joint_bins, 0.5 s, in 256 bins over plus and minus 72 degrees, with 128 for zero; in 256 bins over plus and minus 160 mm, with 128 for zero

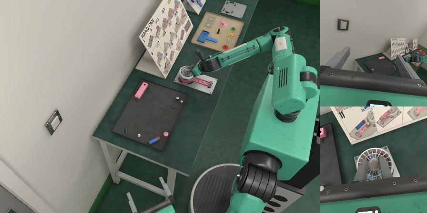R joints 12 73 -42 116 16 -50 -108, 541 -453 79, 69 -14 -72, -19 -98 0, 28. L joints 3 37 52 130 -74 80 -15, 417 417 476, 73 -68 -7, -67 -73 13, 110. Torso joints 715. Base. Camera 252 718 1526, 20 -50 -84, -92 -38 1

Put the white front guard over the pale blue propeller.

128 128 128 128 128 130 128 0 128 128 128 128 128 128 128 255 128 128 128 128
